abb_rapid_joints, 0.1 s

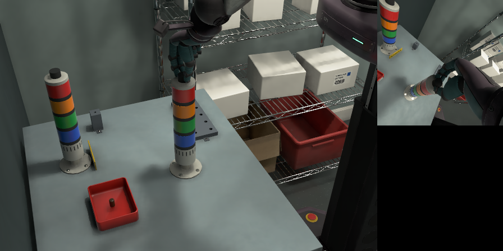R joints -43 55 -50 108 4 31 89, 496 -80 299, 0 0 -100, 10 -100 0, 17, tips 14 30 124, 24 62 125, 7 62 125, -10 43 56, -22 42 51. Torso joints 946. Base. Camera 803 772 833, -28 -75 -60, -93 36 -2
MoveAbsJ [-42.6,54.8,-50.1,108.2,3.9,30.9,88.6], vmax, fine, tool0;
g_MoveTo 17.2;
Set_thumb [14.2,30.1,123.7];
Set_index [23.6,62.5,124.8];
Set_middle [6.9,62.3,124.5];
Set_ring [-10.5,42.6,55.9];
Set_little [-22.1,41.5,50.9];
Set_torso [946.4];
Set_base [0.0,0.0,0.0];

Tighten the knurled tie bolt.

MoveAbsJ [-38.8,62.0,-52.6,94.1,14.3,58.5,107.3], vmax, fine, tool0;
g_MoveTo 2.2;
Set_thumb [21.2,66.2,107.7];
Set_index [20.6,45.7,118.6];
Set_middle [5.8,46.7,117.2];
Set_ring [-10.7,42.8,55.7];
Set_little [-21.6,41.5,50.8];
Set_base [-0.1,-0.1,0.0];
